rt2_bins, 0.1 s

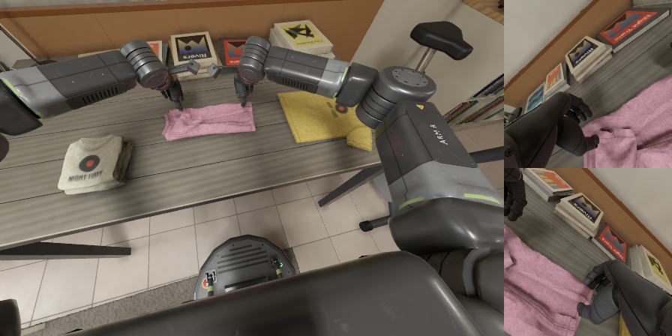R 667 -93 810, -1 -1 -100, 100 4 -1, 35, tips 15 22 124, 21 72 125, 4 72 125, -13 72 121, -28 75 109. L 680 125 814, 0 -1 -100, -100 -4 0, 36, tips 15 -21 124, 21 -72 125, 4 -72 125, -13 -72 122, -27 -74 109. Base. Head -12 52. Camera 164 -9 1244, 44 -13 -89, -20 -98 4

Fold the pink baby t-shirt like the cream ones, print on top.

0 123 127 129 128 128 128 160 128 128 128 128 128 128 128 128 128 128 128 128 128 128 128 122 128 129 128 128 128 161 128 128 128 128 128 128 128 128 128 128 128 128 128 128 128 132 131 127 128 128
